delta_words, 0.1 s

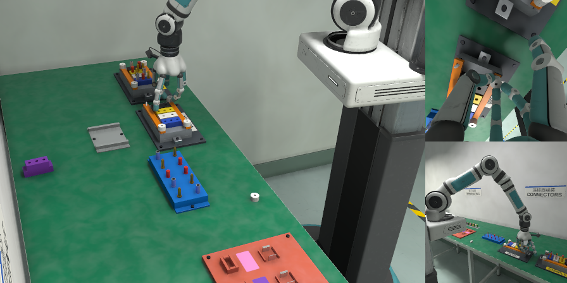R -112 815 1572, 0 100 0, 99 0 -12, 18, tips 0 -17 146, 90 -29 145, 10 14 146, -9 14 147, -89 -29 145. Base. Camera 884, 2 53 85, 100 -3 0

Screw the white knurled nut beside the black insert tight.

R up 1 ccw 2 open 1t500499500i500500500m501500500r500501500l500500500 B500500500
